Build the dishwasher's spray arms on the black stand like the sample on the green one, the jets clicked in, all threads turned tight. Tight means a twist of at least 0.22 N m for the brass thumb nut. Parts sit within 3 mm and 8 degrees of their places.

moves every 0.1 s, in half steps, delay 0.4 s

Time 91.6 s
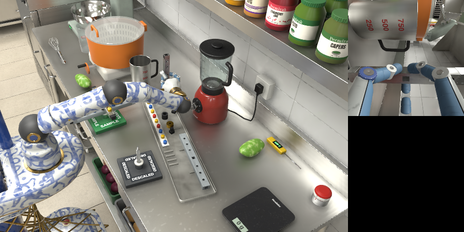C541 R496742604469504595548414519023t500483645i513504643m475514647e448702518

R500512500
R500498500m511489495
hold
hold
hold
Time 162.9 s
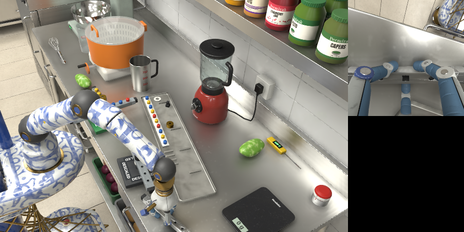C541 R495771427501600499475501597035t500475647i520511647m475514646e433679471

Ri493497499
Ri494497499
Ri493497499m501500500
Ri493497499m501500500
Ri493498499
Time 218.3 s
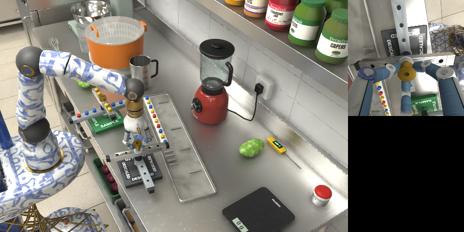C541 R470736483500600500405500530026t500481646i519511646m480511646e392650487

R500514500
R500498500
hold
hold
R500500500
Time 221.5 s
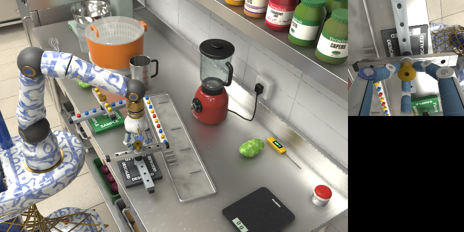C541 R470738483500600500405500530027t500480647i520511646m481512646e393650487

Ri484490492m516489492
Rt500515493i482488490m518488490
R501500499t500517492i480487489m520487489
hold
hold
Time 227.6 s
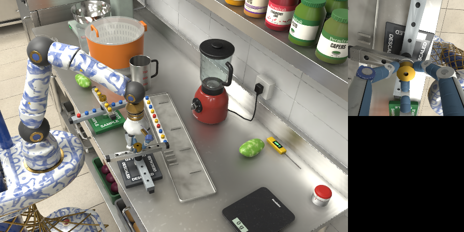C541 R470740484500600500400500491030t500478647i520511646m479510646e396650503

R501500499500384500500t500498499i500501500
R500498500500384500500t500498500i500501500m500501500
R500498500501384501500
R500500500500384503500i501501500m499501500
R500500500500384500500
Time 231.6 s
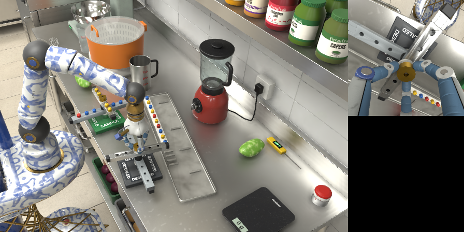C541 R470740484500600500475500597030t500477647i520511647m480512647e395650496

R499498501500616500500
R500498500500616500500
R500498500500616500500
R501498501499616499500
R501498501499616499500
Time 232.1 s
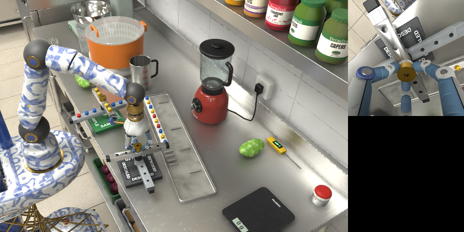C541 R470741483500600500571500571026t500479646i519510646m482511646e395650497

R500498500500616500500
R500498500500616500500
R501498499499616499500
R501498499499616499500
R501498499499616499500
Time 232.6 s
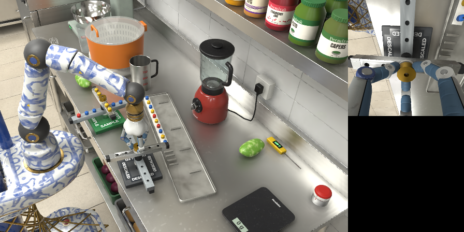C541 R469741484500600500597500475026t500479646i519510646m482511646e395650498

R501498499499616499500
R501498499499616499500
R501498499500616497500
R500498497500616497500
R500498497500618500500
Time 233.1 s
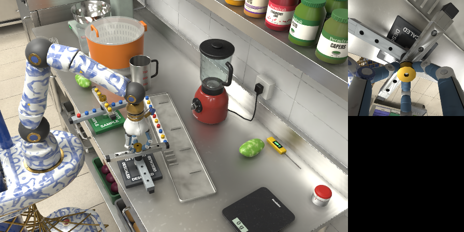C541 R469741484500600500527500404026t500479646i519510646m482510646e396650500

R500498497500618500500
R499498499499616499500i478487487
R499498499499616499500
R499498499500608500500
R499498499500570500500
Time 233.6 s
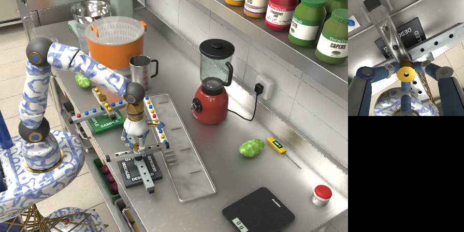C541 R470741484500600500431500428026t500479646i519510646m482510646e396650502

R499498499499528501500
hold
hold
R499498499500492500500t500514493i483490490m517491491
R499498499500484500500t500505498i494496498m506497498
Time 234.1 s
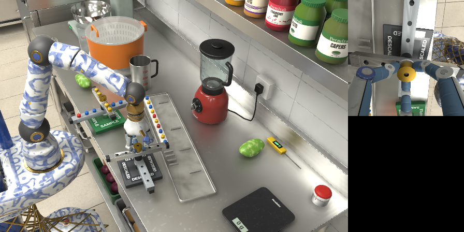C541 R470741484500600500401500511026t500479646i519510646m482510646e396650504

R499498499500466500500t500499500i501500500m500501500
R499498499500444500500t500499500m499501500
R499498499500418500500t500499500i502501500m499501500
R500500500501396501500t500498500i502501500m499502500
R500500500501386501500t500497500i504502500m499502500
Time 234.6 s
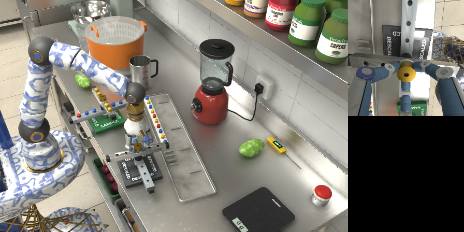C541 R470741484500600500400500509027t500479646i519511646m481510646e397650504

R500500500500384500500t500497499m498502499
R500500500500384500500i501500500
R500500500500384500500t500498500i501500500m499501500
R500500500500384500500m499501501
R499500501500384500500i501501501
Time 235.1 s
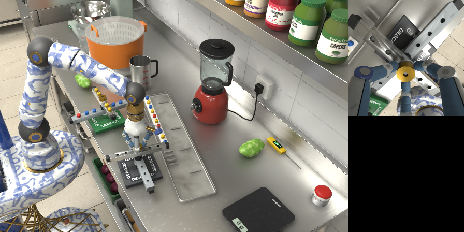C541 R470741484500600500421500438033t500475647i522512646m479512646e396650502

R500498500500384503500
R500500500500384503500
R500500500501386501500
R500500500500386500500
R500498500500384500500m499500500
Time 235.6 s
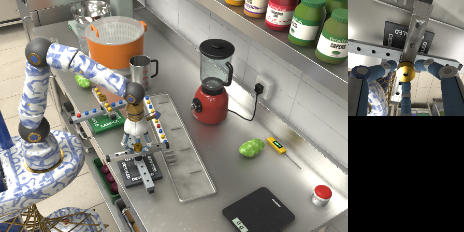C541 R469741484501600500514500401038t500473646i524513646m476514647e395650500

R500500500501384501500
R500500500501384501500
R500500500501384501500
R500500500500384500500
R500500500500384500500
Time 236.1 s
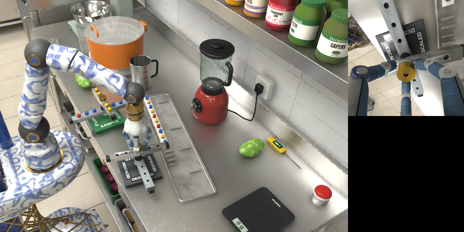C541 R470741484501600500592499462039t500472646i525514647m476514647e395650499

R500500500500384500500
R499500499500384500500
R500500500500384500500
R500498500500384500500
R500500500499384501500
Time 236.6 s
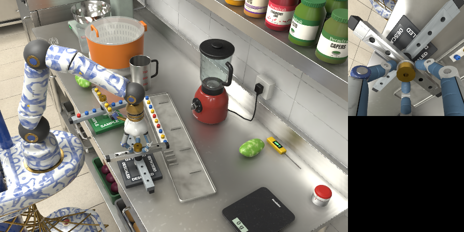C541 R470741484500600500580500560040t500472646i525514647m475514647e395650497

R500500500500384500500
R500500500501384501500
R500498500500384500500
R500500500500384500500
R500500500500392500500
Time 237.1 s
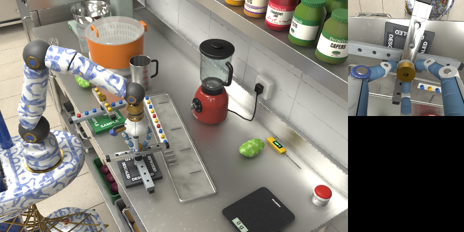C541 R469741484500600500488500599040t500472646i525514647m475514647e395650496

R500500500500430500500
hold
R500500500500496500500
hold
Rt500502501i496498500m503499500
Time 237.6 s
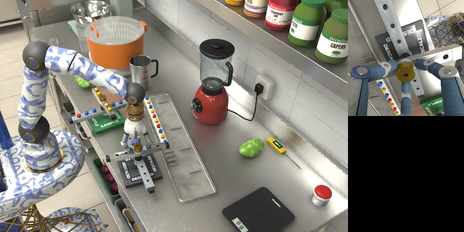C541 R469741484500600500409500541040t500472646i525514647m475514647e395650495

R500498500500506500500t500504501i495497500m505497500
R500498500500516500500t500505500i494497500
R500500500500534500500t500506500i494497500m505497500
R500500500500554500500t500506500i499500500m505497500
R500500500500582500500t500501500i497499499m501499500
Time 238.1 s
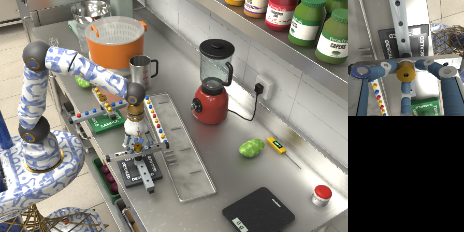C541 R470741484500600500405500530039t500473647i524513647m476514647e395650495

R500500500500604500500t500508496i488494494m510493495
R500500500500614500500t500515492i479488488m518488489
R500500500500616500500t500520489i474485484m524484484
R500500500500616500500m523484485
R500498500499616499500i475486485m522484486
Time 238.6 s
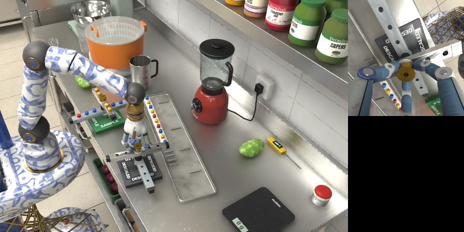C541 R470741484500600500424500565029t500478648i520511648m481513648e395650495

R500498500500616500500t500519491
R500498500500616500500
R499498499500616500500
R499498499500616500500
R500498500500616500500
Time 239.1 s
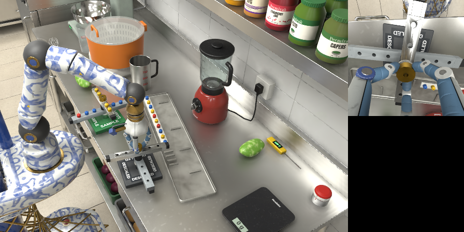C541 R470741484500600500516500599026t500479646i518510646m482512646e395650496

R499498499500616500500
R499498499500616500500
R499498499500616500500
R499498499500616500500i476486486m521483486
R500498500499616499500
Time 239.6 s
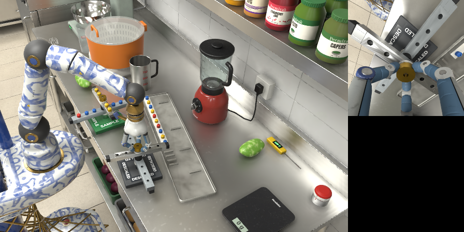C541 R470741484500600501593500536026t500479646i518510646m482512646e395650498

R500498500499616499500
R499498499500616500500
R499498499500616500500
R499498501500616500500
R499498501499616499500
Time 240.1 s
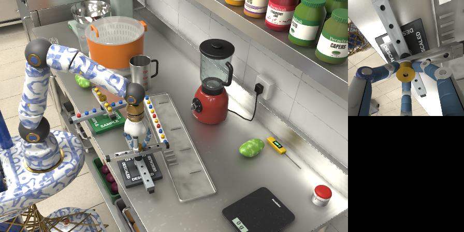C541 R470741484500600500578500438026t500479646i518510646m482511646e395650499

R499498501499616499500
R499498501500616500500i477485486
R500498500500616500500
R500498500500616500500
R500498500499616499500
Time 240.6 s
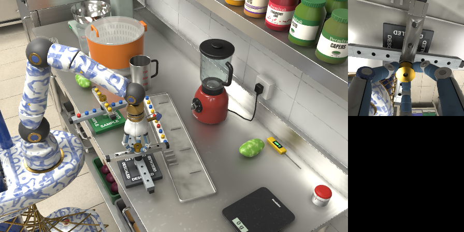C541 R470741484500600500486500401026t500479646i518510646m482511646e396650501

R500498500499616499500
R500498500500610500500
R500498500500570500500
R500498500500528500500
hold
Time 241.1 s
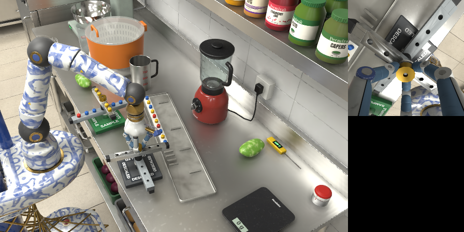C541 R469741484500600500407500462026t500479646i518510646m482511646e396650503

hold
hold
hold
R500496500
hold
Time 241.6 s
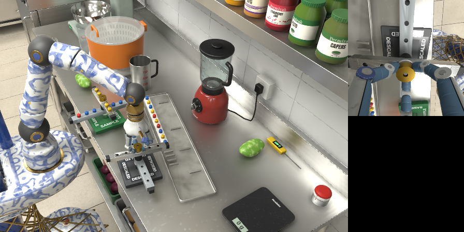C541 R469741484500600500401500514026t500479646i518510646m482511646e397650504

Rt500520490i478485486m521483486
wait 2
R501496499500494500500t500510496i488492494m511491494
R501496499500484500500t500500501i499500500m501500500
R500496500500466500500t500499500i501500500m499501500
R500498500500446500500t500498500i502500500
R500498500500418500500t500498499i502500499m499501499
R501500501500396500500t500498499i502500499m498501499
R500500500501386501500t500495500i505502500m496503500
R500500500500384503500t500496500i504502500
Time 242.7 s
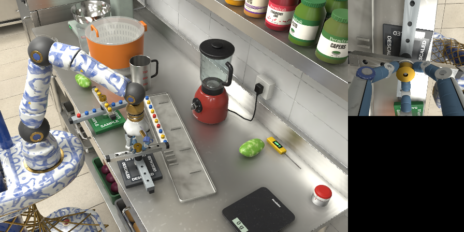C541 R469741484500600500400500501029t500477647i519512647m480512647e396650503

R500500500500384500500t500498500m498501500
R500500500500386500500m499500500
R499500499501384501500
R500500500501384501500
R500500500500384500500
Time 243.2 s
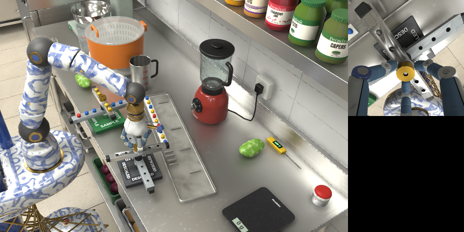C541 R470741484500600500436500423038t500472647i523513647m477514646e396650502

R500500500500384500500
R500500500501384501500
R500500500501384501500
R500498500500384500500
R500498500500384500500
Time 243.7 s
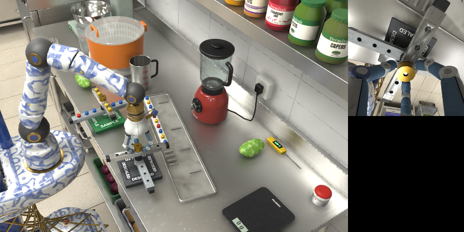C541 R470741484500600500534500406039t500472646i524514647m476514646e396650500

R500500500500384500500
R500500500501384501500
R500500500500386503500
R500500500500386500500
R500500500500384500500
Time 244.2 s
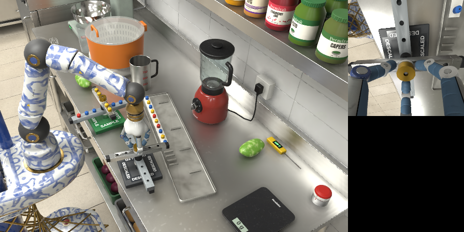C541 R470741484501600500598499482039t500472646i524514647m476514646e395650498

R499498499500384500500
R500500500500384500500
R500500500500384500500
R500500500500384500500
R500500500500384500500
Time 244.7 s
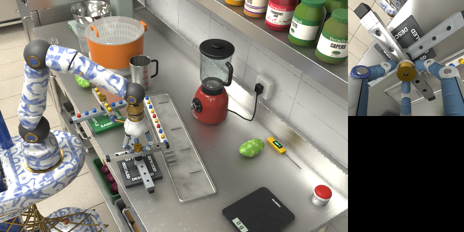C541 R470741484500600500566500575039t500472646i524514647m476514646e395650497

R500500500500384500500
R500500500500384500500
R500500500500384500500
R500500500500392500500
R500498500500432500500
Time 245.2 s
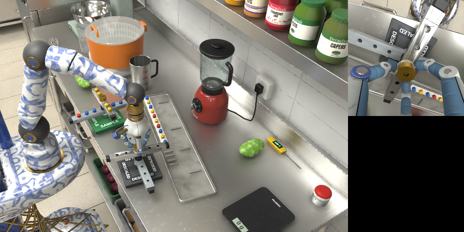C541 R470741484500600500468500595039t500472646i524514647m476514646e395650496

R500498500500474500500
hold
R500500500500500500500
Rt500502500i498499500m502499500
R500500500500506500500t500505500i496498500m504498500
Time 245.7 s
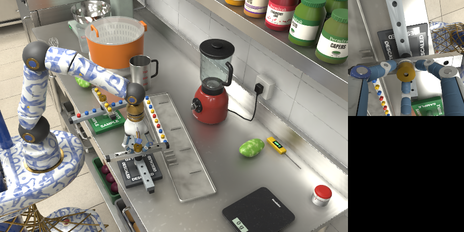C541 R470741484500600500405500532039t500472646i524514647m476514646e395650495

R500500500500514500500
R500500500500534500500t500505500i496498500m504498500
R500500500500556500500t500505500i496497500m504498500
R500500500500582500500t500499500i496497500m504498500
R499500501500602500500t500503498i495498498m504497498
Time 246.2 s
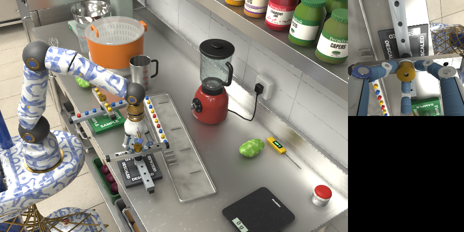C541 R470741484500600500406500533034t500475646i522513647m478513646e395650495

R499500501500614500500t500511495i485494493m513491493
R500500500500616500500t500518492i477489487m521487488
R501500499500616500500t500519491i476488486m523486486
R500498500500616500500
R500498500500616500500i476489486
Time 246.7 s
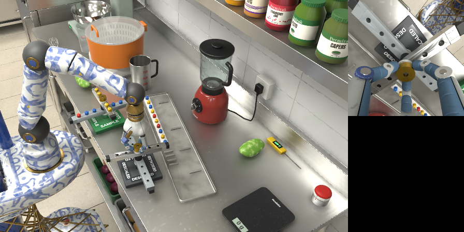C541 R469741484500600500446500584028t500477646i520509647m481512647e395650495

R501498501500616500500t500517492i476490486
R501498499500616500500
R501498499500616500500
R501498499500616500500
R501498499500616500500
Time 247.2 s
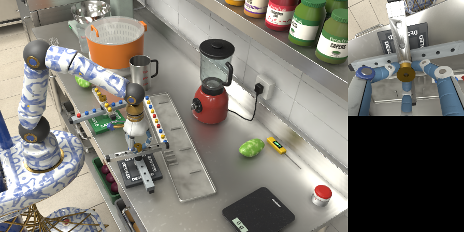C541 R469741484500600501546499589025t500480646i519508646m482512646e395650497

R501498499499616499500
R501498499499616499500
R500498497500616500500
R500498497500616500500
R500498497500616500500i475491486m521485486
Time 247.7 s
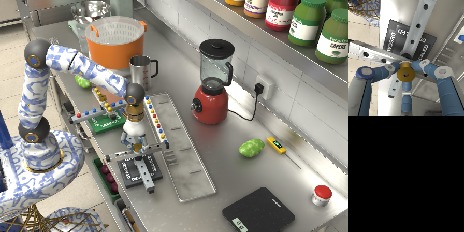C541 R469741484500600500600500506025t500480646i519508646m482512646e395650498

R500498497499616499500
R499498499499616499500
R499498499499616499500
R499498499500616500500
R499498499500616500500
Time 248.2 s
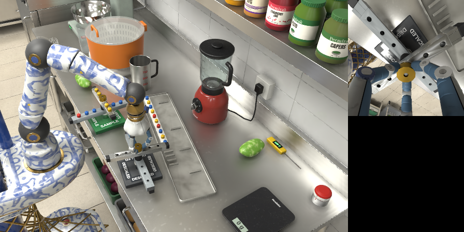C541 R470741484500600500556500417025t500480646i519508646m482512646e396650499

R499498499499618499500
R499498499499616499500
R497498500500616500500
R497498500500616500500i475492486
R497498500499616499500
